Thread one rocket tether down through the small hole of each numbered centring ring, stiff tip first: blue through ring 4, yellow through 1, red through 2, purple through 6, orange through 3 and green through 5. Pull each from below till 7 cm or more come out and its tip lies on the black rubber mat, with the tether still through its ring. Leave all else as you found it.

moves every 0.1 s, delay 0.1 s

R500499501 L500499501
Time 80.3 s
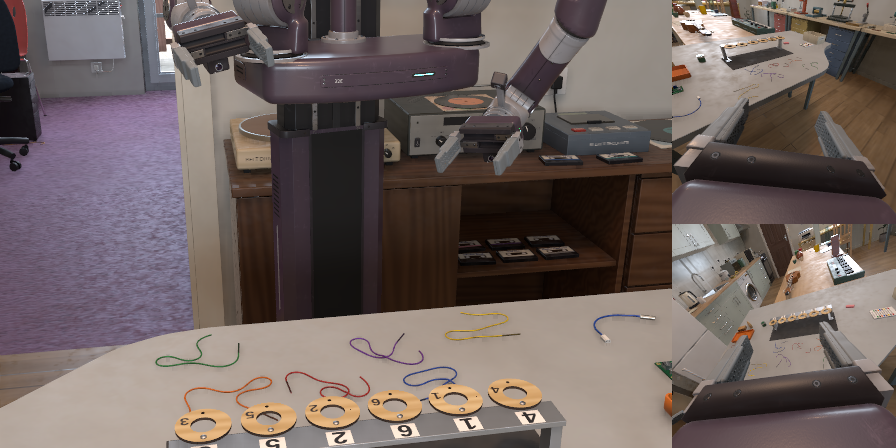C521 R466546517540523411409519464094e453467584 L554595564449529419418512555094e604519584

B503498498
B510492494
B519484489
B529476484
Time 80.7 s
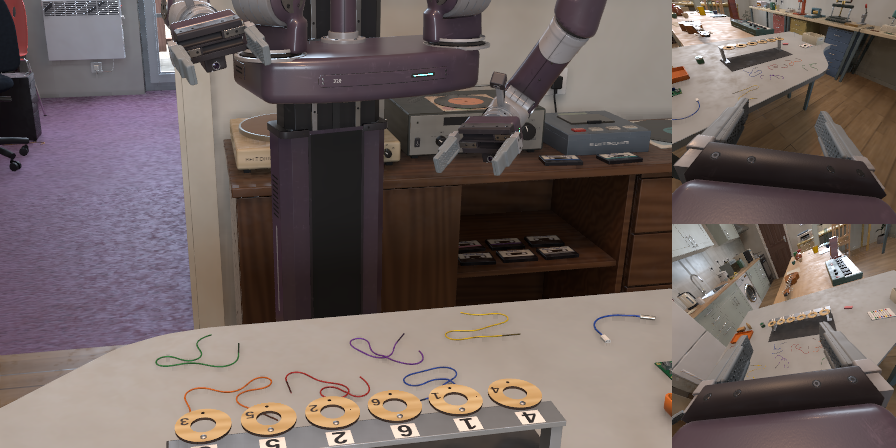C521 R463545514538522410408518465094e451467580 L552594559448529419418512557094e601519578

B537469479
B543464474
B548460472
B550458471
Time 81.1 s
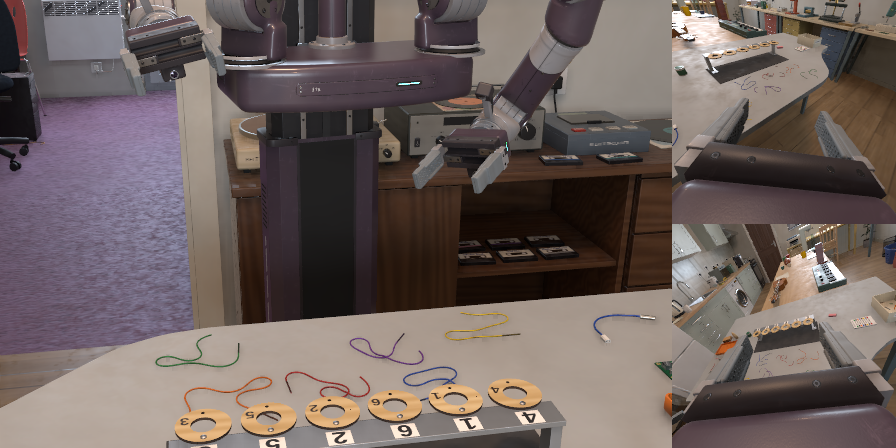C521 R447546495532523408406519472094e440467563 L538595534442529424423512562094e589519550

B550458470
B548460471
B544463474
B538468478
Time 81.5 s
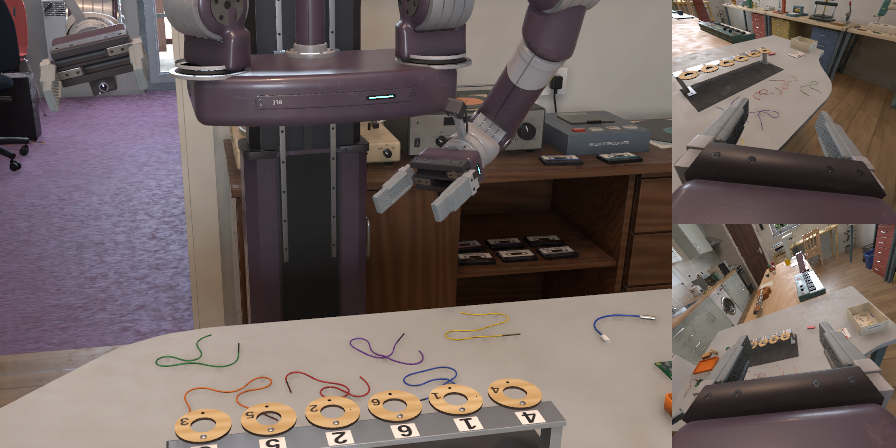C521 R426546475524523406404519480094e425467544 L520595506436529429428511569094e573519519

B531475482
B522482487
B512490493
hold
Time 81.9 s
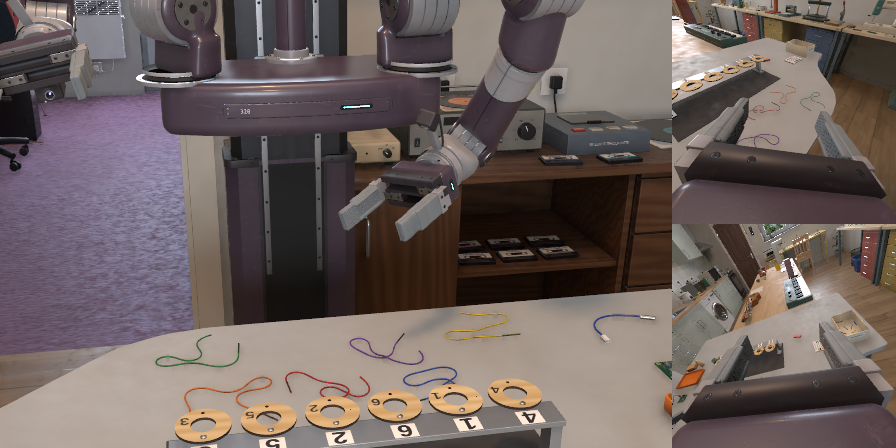C521 R415546466520523405403519484094e417467535 L511595493434530431431512572094e565519504

hold
hold
hold
hold
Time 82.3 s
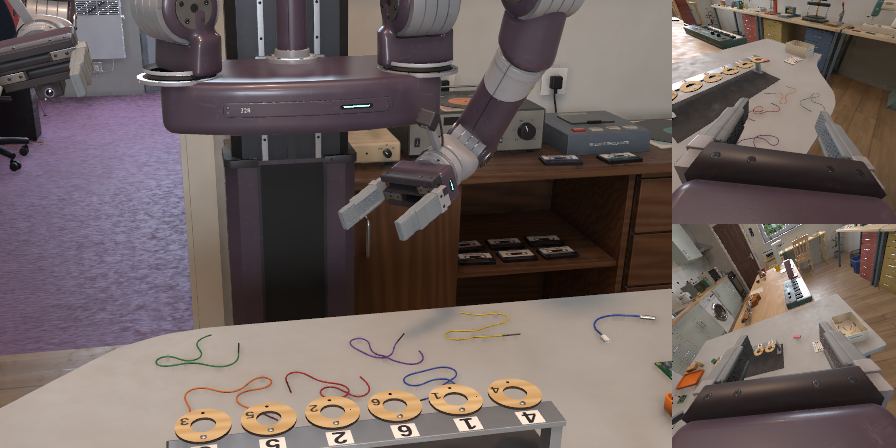C521 R416546467520522405403519484094e417467535 L511595494433529431431511572094e564519504

hold
hold
hold
L501498501499503495466
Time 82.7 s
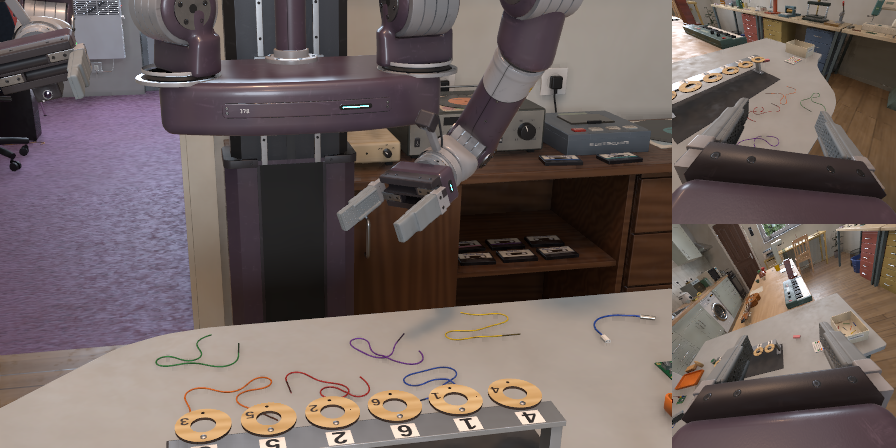C521 R415546467520523405403519484094e417467535 L511595494434529431431512572094e564519504

L501497499497507488500
L501497496495511479500
L502498495493513472500
L502498493491514469500
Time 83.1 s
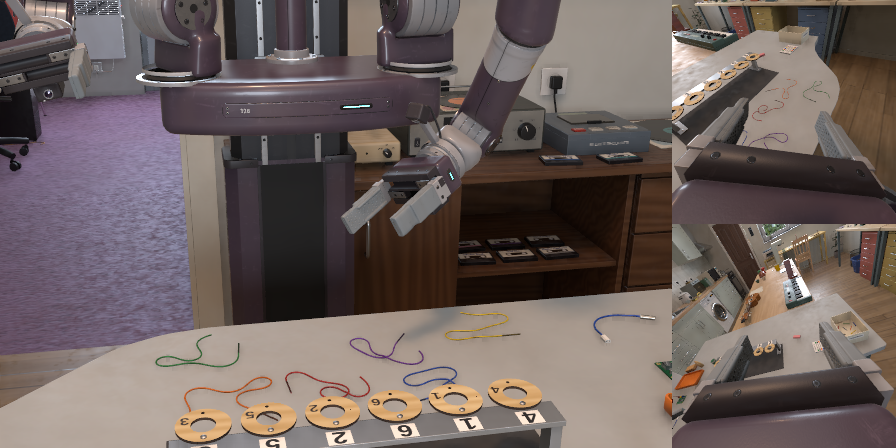C521 R416546467520523405403519484094e417467535 L512594493434543438448534578092e560507505

L503499492491514468500
L503500492491514468500
L503501491491515468500
L503502491491516468500
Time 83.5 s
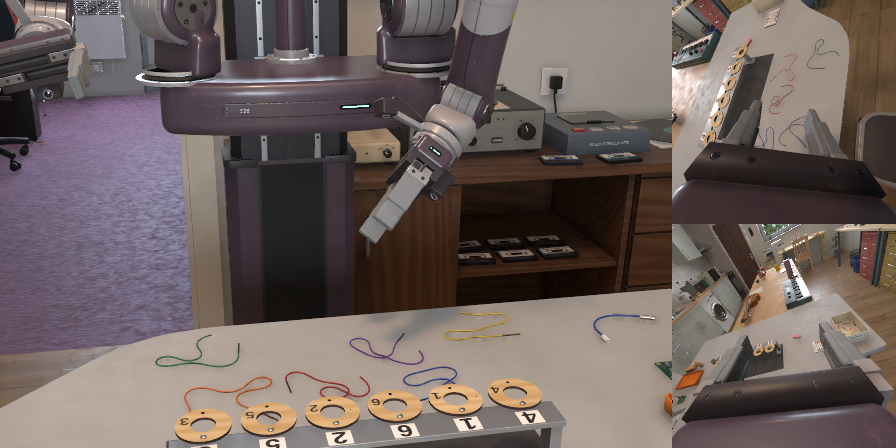C521 R415546467520523405403519484094e417467535 L513595489447563443489561578060e547492507

L504502490492515468500
L505503489494515468500
L505504488495516467500
L505506486497517467500
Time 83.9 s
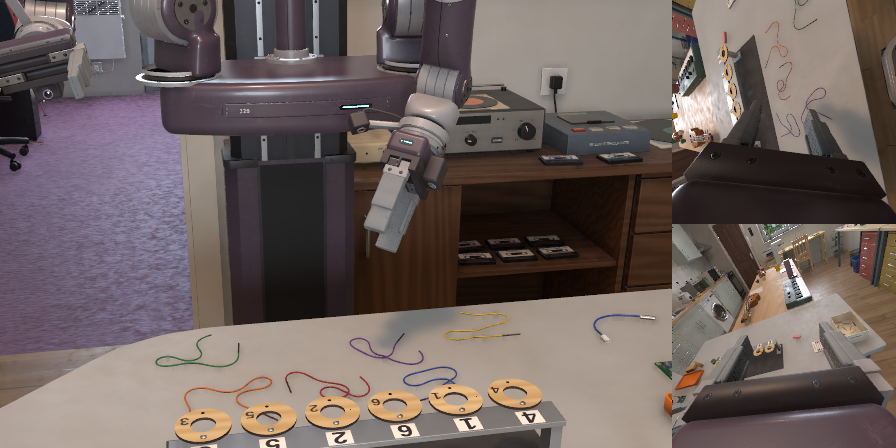C521 R415546467520523405403519484094e417467535 L515597484467577446537563568060e534484511

L506507482500517468500
L509512476506517471500
L511516471512517474500
L511521466518516481500
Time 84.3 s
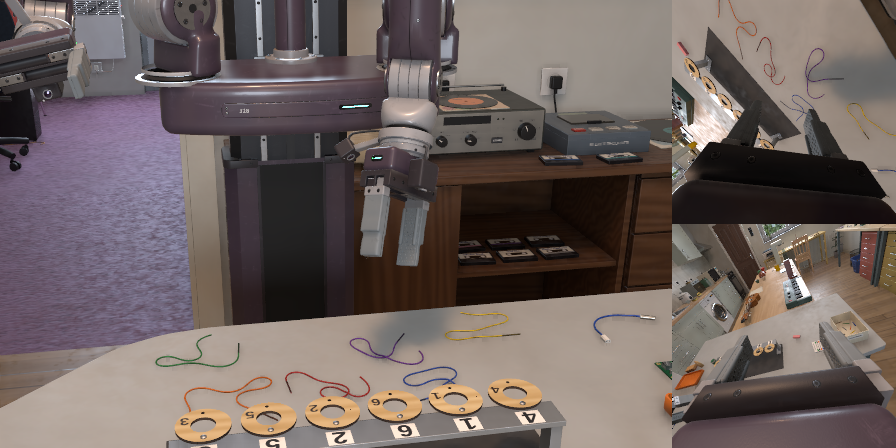C521 R415546467520523405403519484094e417467535 L518602474490590457575535556060e526483511

L514526462522515486500
L515531462522515491500
L514535465522515495500
L511537472517513497500
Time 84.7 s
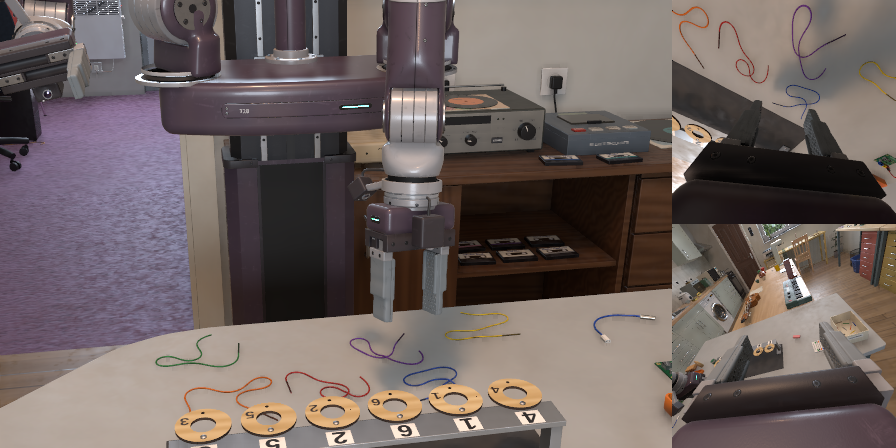C521 R415546467520523405403519484094e417467535 L523615457498599490590506543060e527499499

L509537481511509498500
L506529490505504499500
L504519496
L502510500499500500500
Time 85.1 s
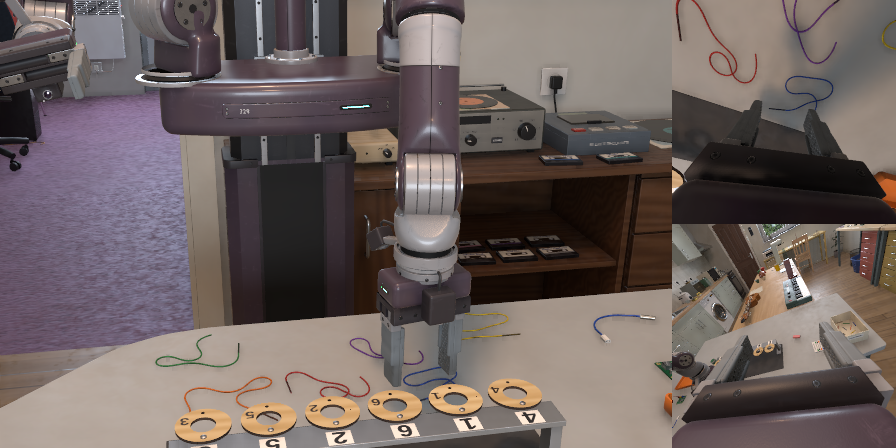C521 R415546467520523405403519484094e417467535 L525627451500600501593500536060e528515493

hold
hold
hold
hold
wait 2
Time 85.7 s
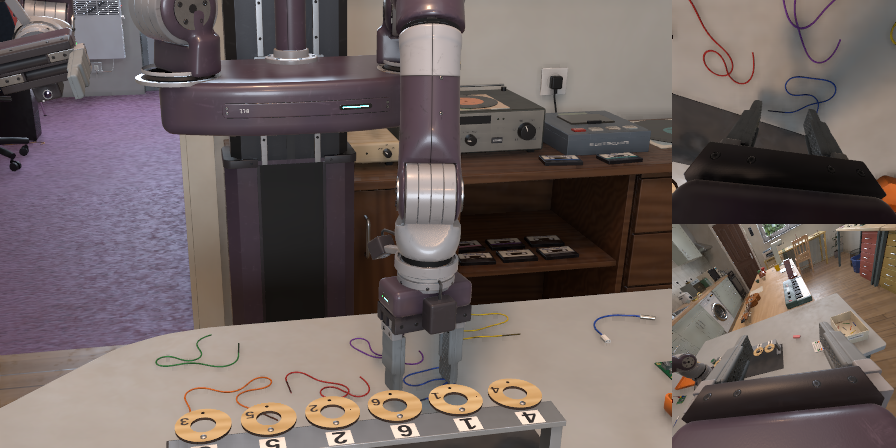C521 R415546467520523405403519484094e417467535 L526628451500600500593500536060e528516493

L501498501
hold
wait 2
L501499501500506500500
L501498501500512500500
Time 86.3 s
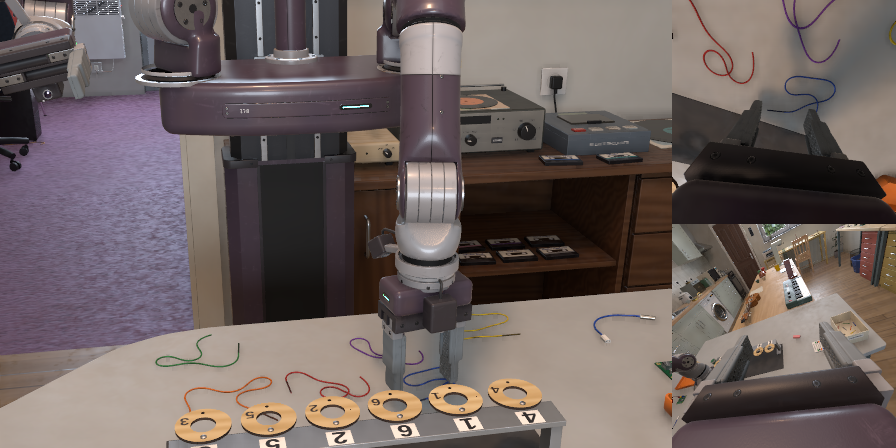C521 R415546467520523405403519484094e417467535 L526628451500600500594500535060e528516493

L502497501500520500500
L502497501500527500500
L502498501500531500500
L503499500501532500500
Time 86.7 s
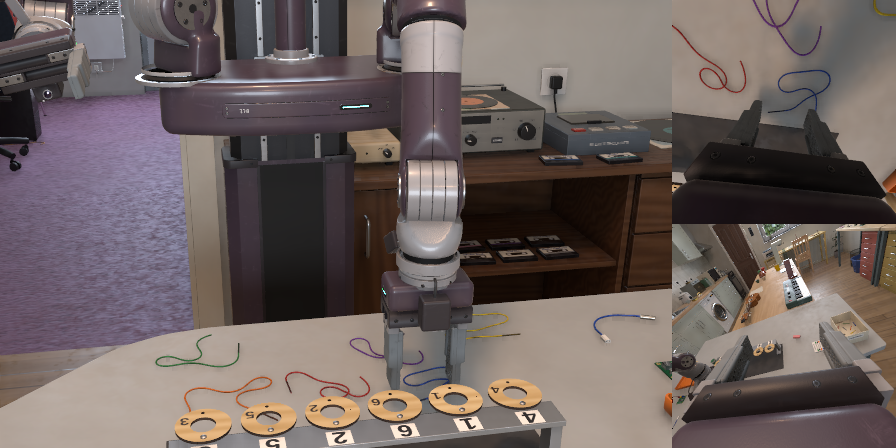C521 R415546467520523405403519484094e417467535 L526627452500600500600500503060e529515494

L503499500501532500500
L503499500500531501500
L503499500499531501500
L503499501499531500500
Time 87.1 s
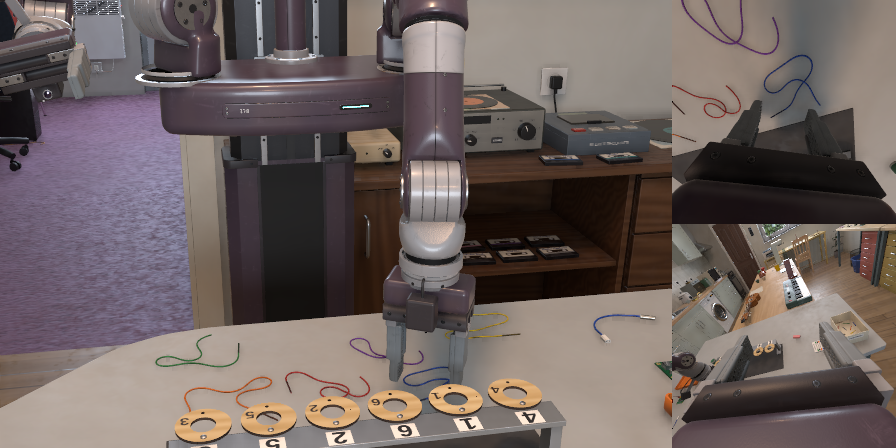C521 R415546467520523405403519484094e417467535 L527627451500600501590501457060e529516493

L503500501500532500500
L503500500500531500500
L502501500499528500500
L502500500499524501500
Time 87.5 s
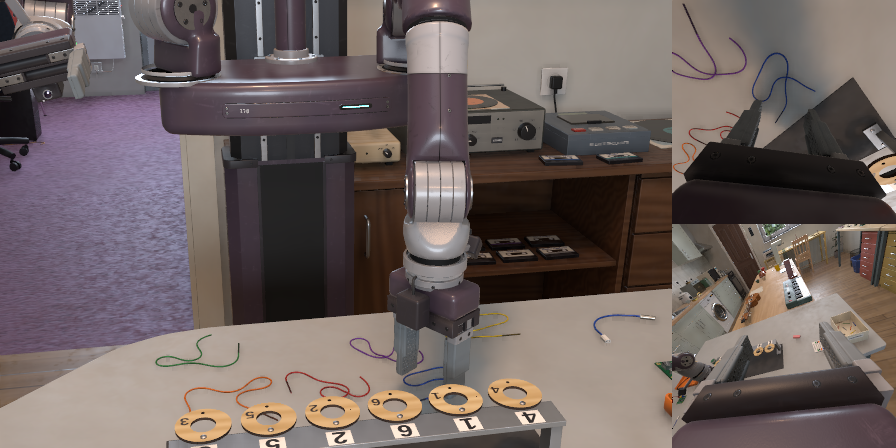C521 R415546467520523405403519484094e417467535 L528628451500600501562500421060e530516493

L501500501499518500500
L501500501499511500500
hold
L501500501500501500500
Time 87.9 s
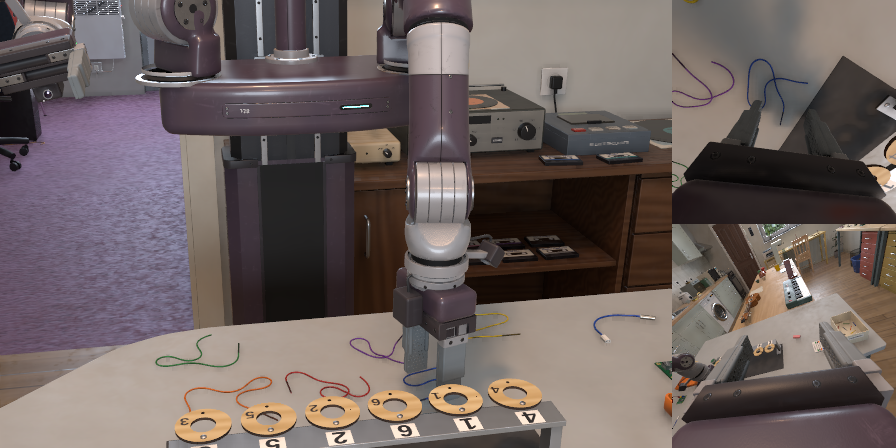C521 R415546467520523405403519484094e417467535 L528628451500600500542500409060e530516493

hold
L500499501
hold
hold
hold
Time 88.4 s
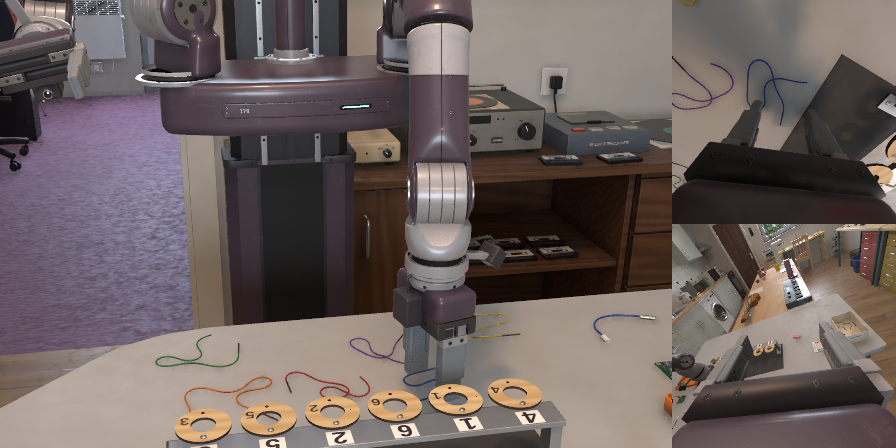C521 R415546467520523405403519484094e417467535 L528628451500600500542500409060e530516493

L500500502500500500460
L499501502501499500460
L498503502501499500460
L499504502500500500489
L500504502
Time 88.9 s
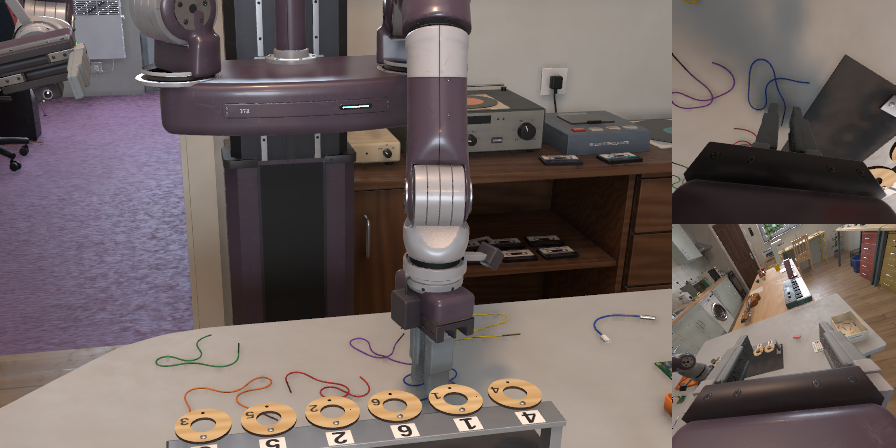C521 R415546467520523405403519484094e417467535 L528629451500600501543501410012e529518493

L501504501
L501504501
L501504501
L501503501
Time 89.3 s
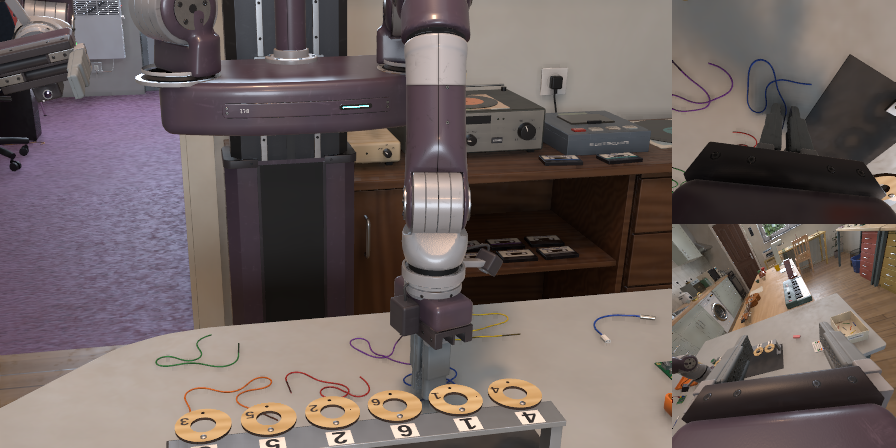C521 R415546467520523405403519484094e417467535 L528631451500600501542500409012e530519493

L501503501
L500503501
L500503501
L500503501
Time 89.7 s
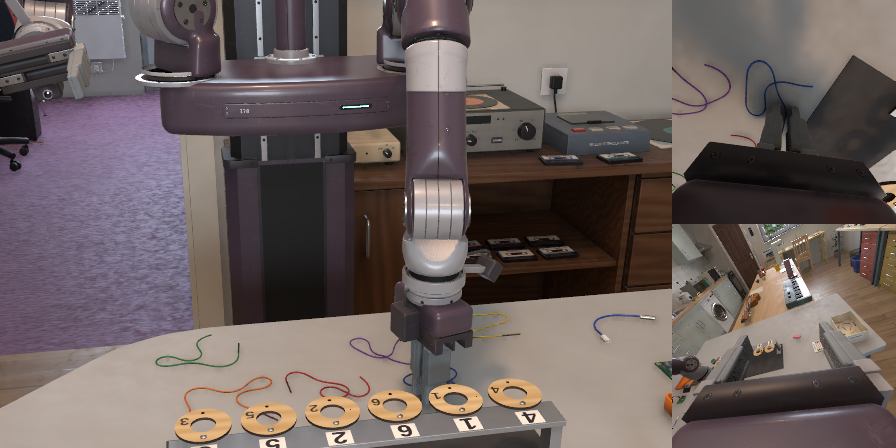C521 R415546467520523405403519484094e417467535 L528633451500600501542500409012e530521493

L500499501
hold
hold
L501499501
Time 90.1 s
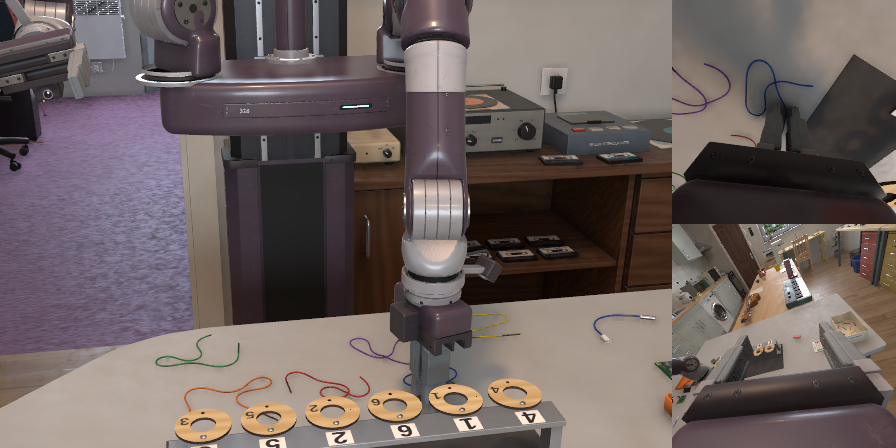C521 R415546467520523405403519484094e417467535 L528633451500600501542500409012e529521493

hold
hold
hold
L500500501500500500487
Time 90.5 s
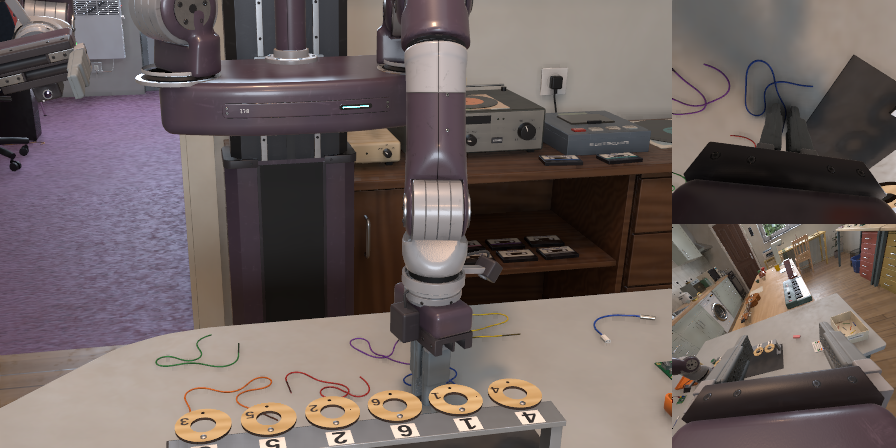C521 R415546467520523405403519484094e417467535 L528633451500600501542500409012e530521493

hold
hold
hold
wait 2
R509503498503498501460 L501492501
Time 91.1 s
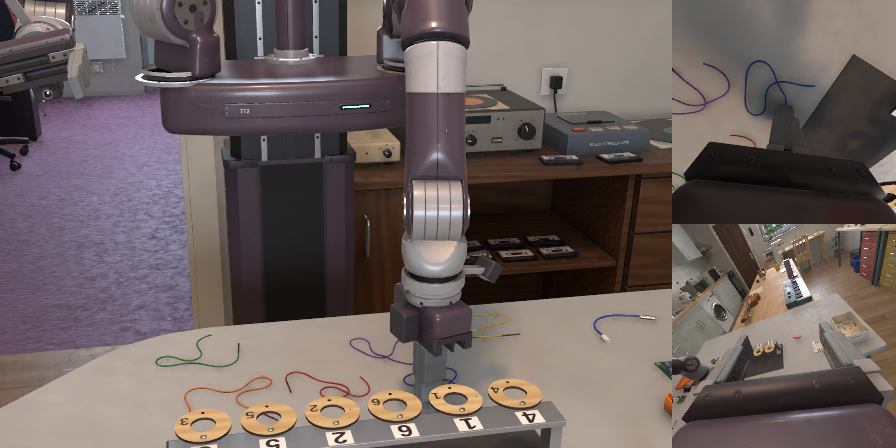C521 R415546467520523405403519484094e417467535 L528633451500600500542500409000e529521493

R519509494506495502460 L502483501498502500500
R533516489508490502460 L505474498493510500500
R544521486509486501460 L508471497490520499500
R551524483509484501500 L511471495487526498500
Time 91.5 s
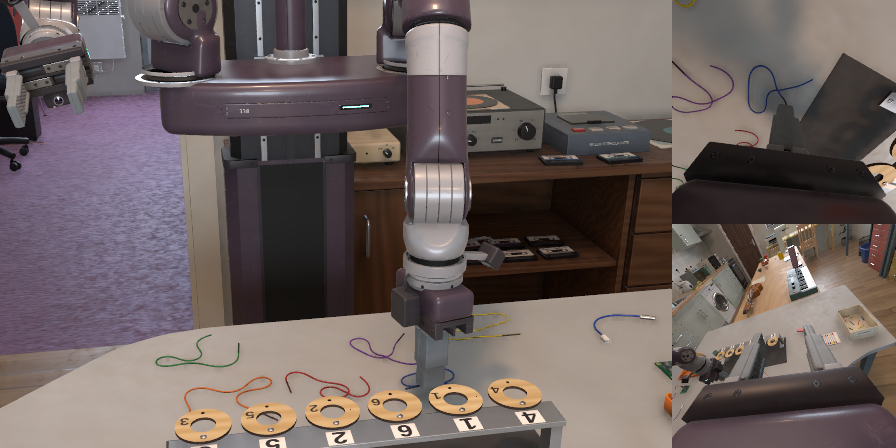C521 R425551463529531410405519476033e421468529 L529625451500600494533494406000e531510495

R552525483508483502500 L512475495485529496500
R552525483507483503500 L513479495485529494500
R550524483506484504500 L512482495485528492500
R540520487504488503500 L510487495488522492500
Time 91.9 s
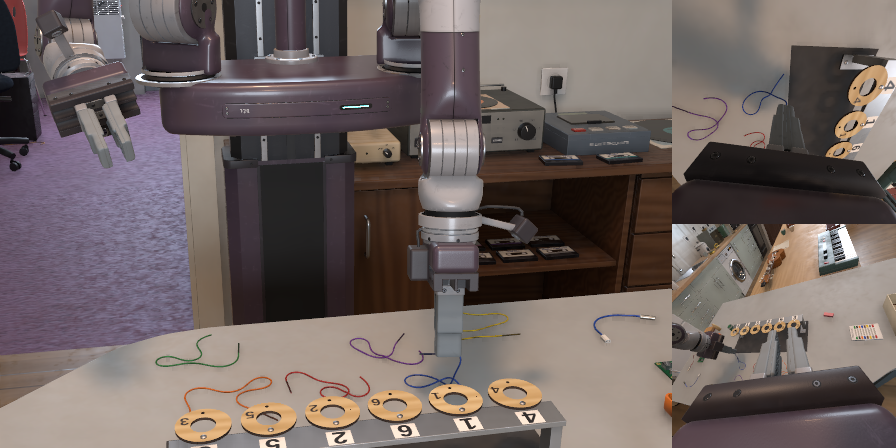C521 R447562454548542423412520456014e427473517 L534615448500596473491473404000e534500499

R529514491503491502500 L508491496491516494500
R524511493502493502500 L506492497493512494500
R523511493501493502500 L506493499493512494500
R525512492501493503500 L507493498492513493500
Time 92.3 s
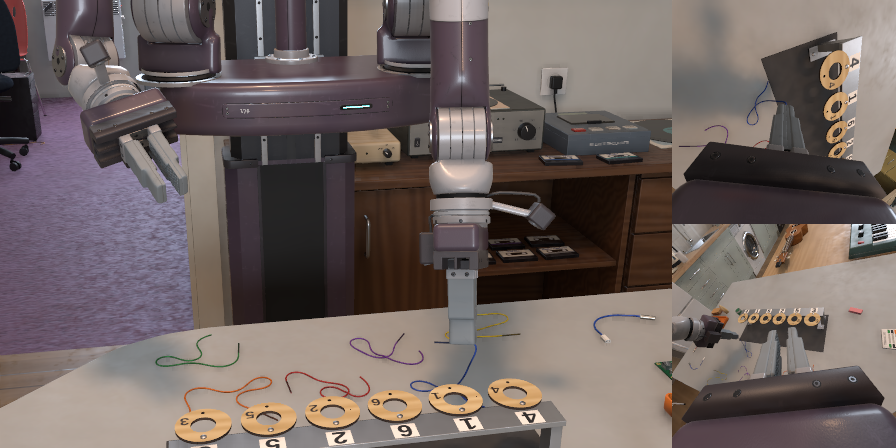C521 R460569449556547432418519446014e432477510 L537612446501592460466463414000e535497501

R529514490501493503500 L507492497491514492500
R531516489501492503500 L508492497491515490500
R535518487501492503500 L509492496489517489500
R543522484500491504500 L511491494486521487500
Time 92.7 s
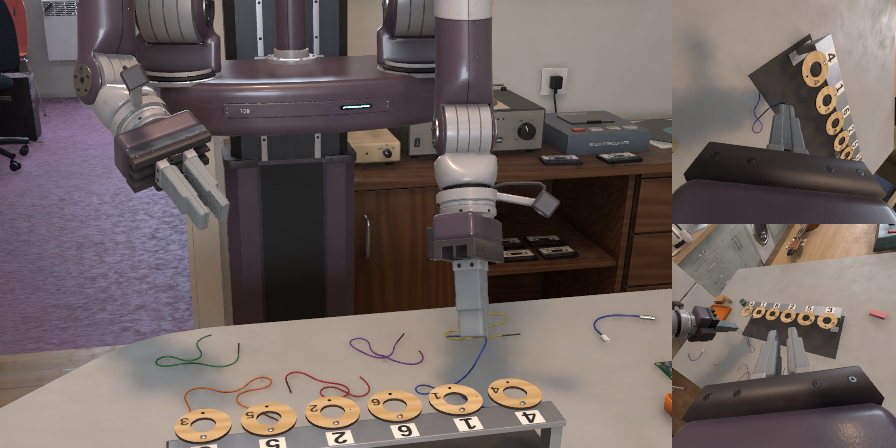C521 R472576444561551439424516437014e439483503 L540609445502585448443458429000e537496502

R549525482500490504500 L513491492484523486500
R550526481499491504500 L514491491481524487500
R550526481498492504500 L513491491479525489500
R550527481497493504500 L512492491478524492500
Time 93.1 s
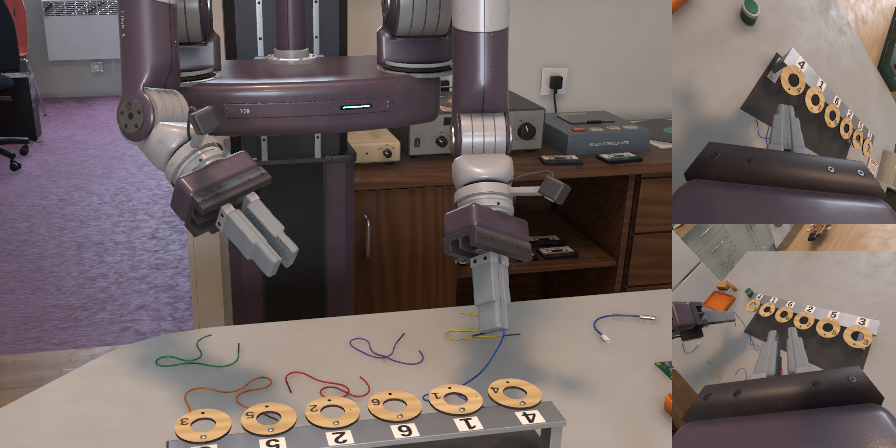C521 R493587436566554448432512428014e451495494 L545605441496570428416459464000e546500503

R550527480496494503500 L511493490476523494500
R550527480495495503500 L509495490475523494500
R547527481495497503500 L507496491474521493500
R541525483495498502500 L504497491473519492500
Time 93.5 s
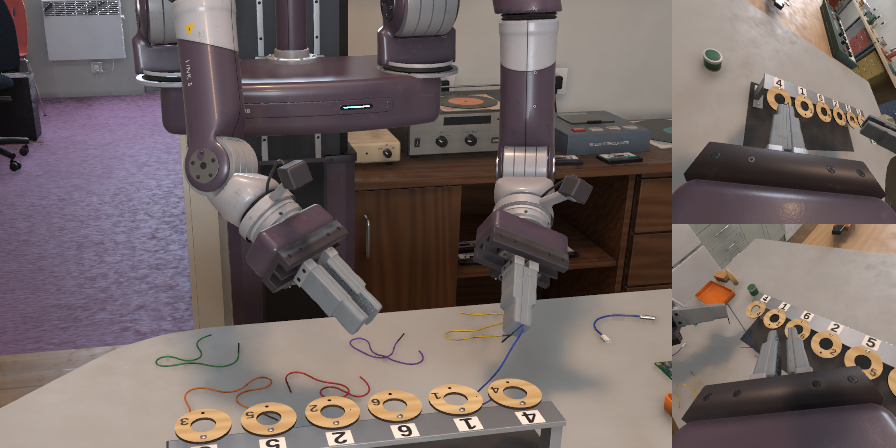C521 R512597428568555451438506422014e461506490 L549603437478547415408462503000e556509503

R531520486496500501500 L502498492473516490500
R519514491498501501500 L500499493474511488500
R509507495499502501500 L495501493478508488500
R502503498 L489502491484506491500
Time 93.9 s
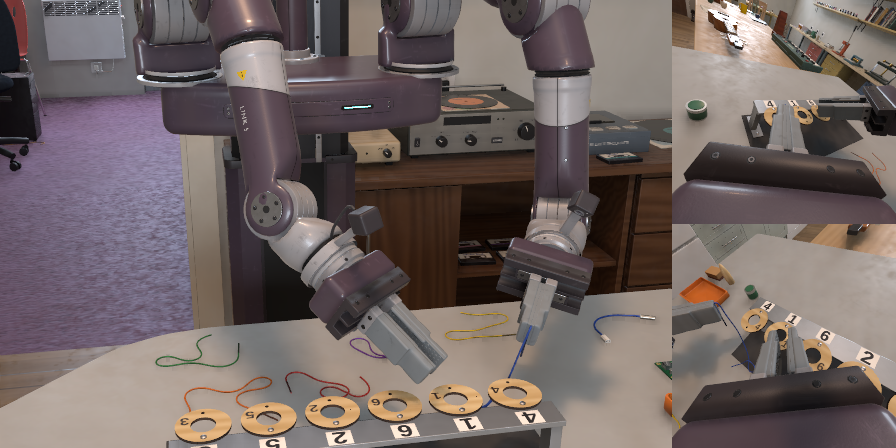C521 R527607421567555449439501421014e471520488 L550602433461515409408487537000e565529503

L485503491489505495500
R499499501499500500500 L487503493494503498500e486524513
L491501496497502499500e480525533
hold
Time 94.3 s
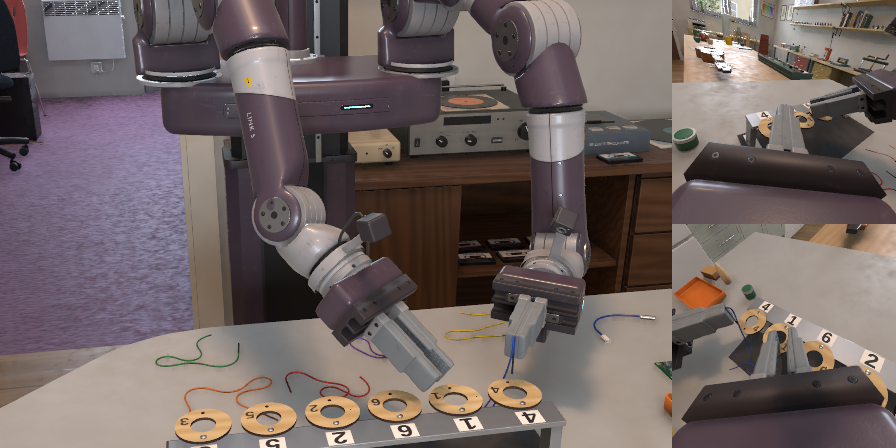C521 R527608421566554448438500421014e471520489 L545604429456505411410499544000e559540509

hold
hold
hold
R499499500
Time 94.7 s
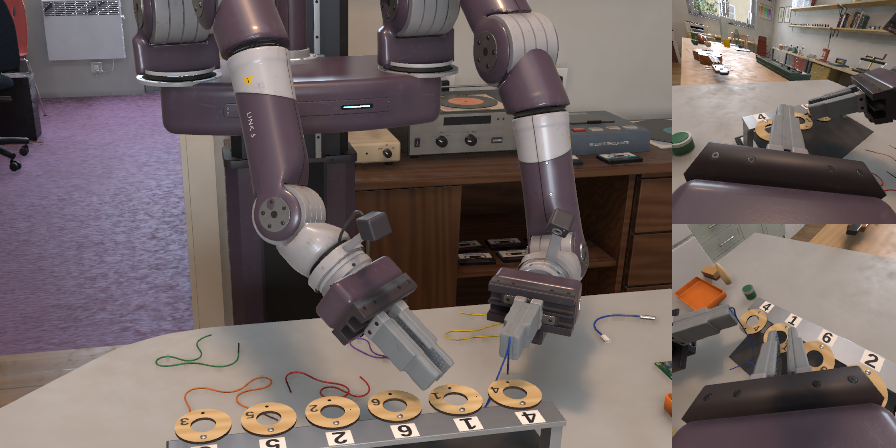C521 R527607421566554448438500421014e471520489 L545604429455505411411500545000e558541511

L499499501
hold
Le492512518
hold
